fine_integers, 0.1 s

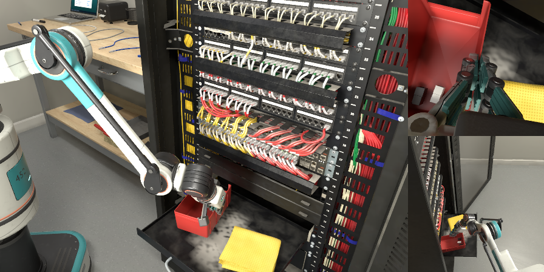R 795 -125 77, 29 49 -82, 86 -51 0, 3. Camera 690 -920 810, 6 86 -51, 100 -8 0
79485,-12521,7742,-23789,-13647,-7544,255

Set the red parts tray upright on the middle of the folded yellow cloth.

78528,-14093,10088,-23791,-13645,-7548,36
